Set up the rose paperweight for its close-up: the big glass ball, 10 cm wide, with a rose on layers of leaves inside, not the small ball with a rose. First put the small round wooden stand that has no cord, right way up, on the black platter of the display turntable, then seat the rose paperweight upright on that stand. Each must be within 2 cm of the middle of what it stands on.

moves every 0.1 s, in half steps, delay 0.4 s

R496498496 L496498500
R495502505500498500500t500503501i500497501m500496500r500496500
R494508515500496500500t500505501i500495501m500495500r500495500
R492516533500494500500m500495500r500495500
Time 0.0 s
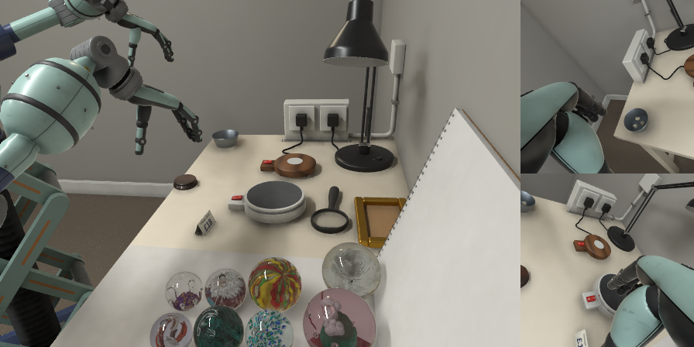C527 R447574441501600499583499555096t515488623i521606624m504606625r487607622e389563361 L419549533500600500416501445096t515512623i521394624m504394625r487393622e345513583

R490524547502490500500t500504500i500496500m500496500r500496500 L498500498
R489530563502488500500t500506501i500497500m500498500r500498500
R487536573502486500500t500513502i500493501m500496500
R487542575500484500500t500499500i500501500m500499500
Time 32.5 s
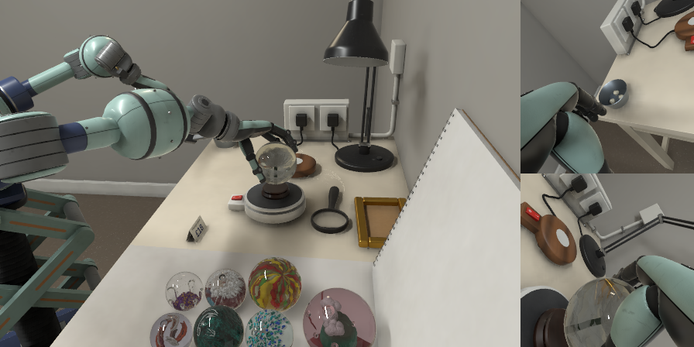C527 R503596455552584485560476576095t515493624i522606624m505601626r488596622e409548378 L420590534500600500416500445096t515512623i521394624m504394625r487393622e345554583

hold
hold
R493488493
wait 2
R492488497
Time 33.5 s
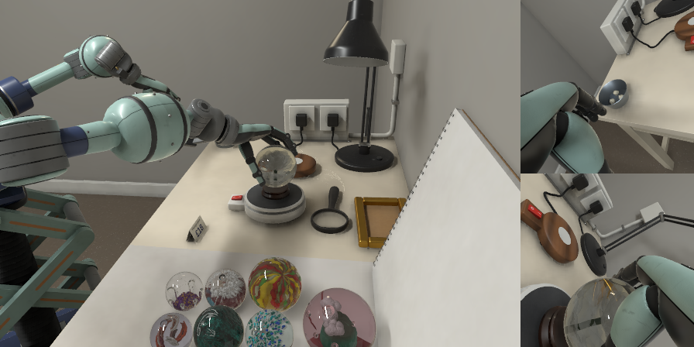C527 R502597454553584485561476576095t515493624i521606624m505601626r488596622e409550378 L420590534500600500416500445096t515512623i521394624m504394625r487393622e345554583

R491500495
R491502495
R490500497
R492500497
R492502497
R494506497
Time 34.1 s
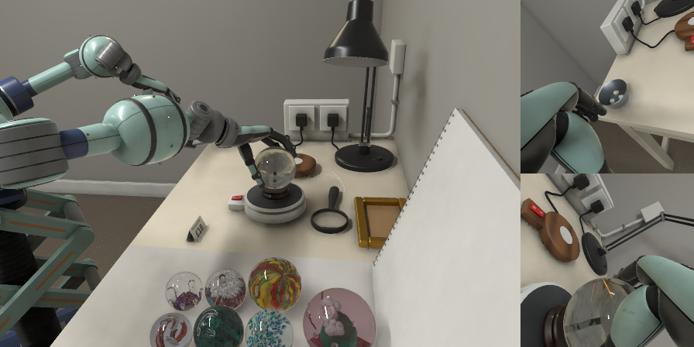C527 R502599454553584484561476576095t516493624i521607624m504601626r488596622e409551377 L420590534500600500416500445096t515512623i521394624m504394625r487393622e345554583

R494510497t498550499i498476505r501496500
R494492497500500500500
R496490496500500502500
hold
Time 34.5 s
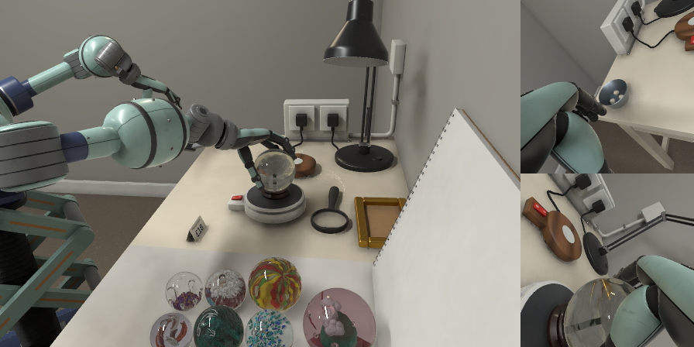C527 R502600454553583485560475576095t516493624i521607624m504601626r488596622e409552377 L419590534500600500416500445096t515512623i521394624m504394625r487393622e345554583

hold
hold
hold
L496498500
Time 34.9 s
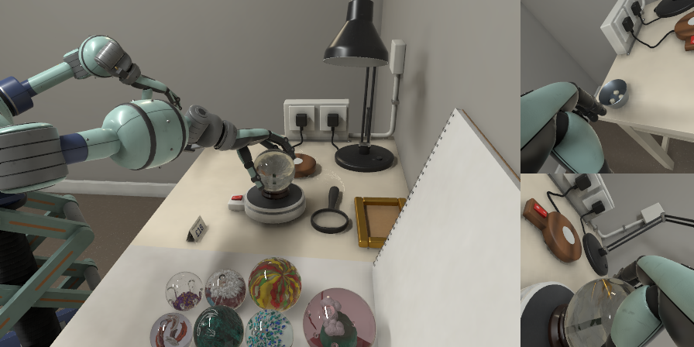C527 R501600454553583485560475576095t515494624i521607624m504601626r488597622e409552376 L419590534500600500416500445096t515512623i521394624m504394625r487393622e345554583

hold
R494498497t500535502i498483504m501487500r501496501
R496500496t500510502i499495502m500496500r500499500
Rt500499500i500501500m500501500r500501500
R496500496
R495502495t499501500i500498500m500501500r500501500
